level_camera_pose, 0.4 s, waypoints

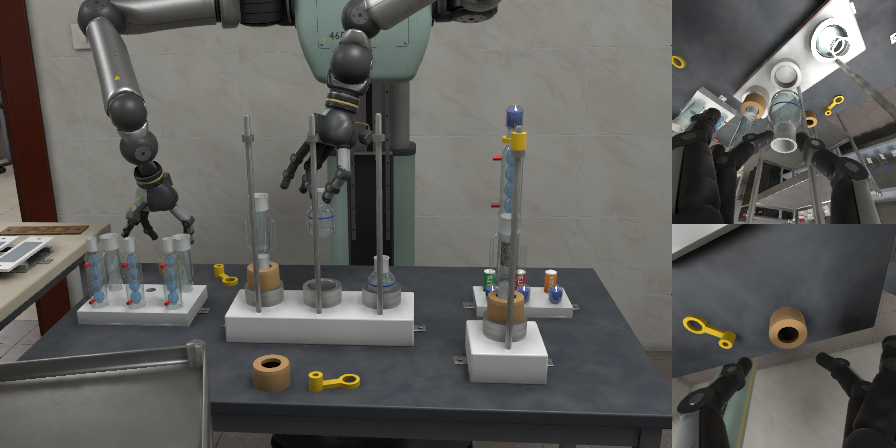R -383 517 1558, 12 94 32, -94 0 35, 73, tips 0 -46 145, 23 102 129, 0 45 147, -23 102 129. L -37 346 1271, -26 94 -22, 64 0 -77, 20, tips 0 20 144, 23 -78 145, 0 -18 146, -23 -77 145. Base. Camera 611, -1 31 95, 100 3 0
R404629639512594532406500535073t500500500i500500500m500500500r500500500 L491586568474594478564500423020t500500500i500500500m500500500r500500500 B500500500

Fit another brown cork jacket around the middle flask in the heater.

R403636641511594532406500534074i500500501 L491605568473594478563500422005t500492497m500512496r500499500
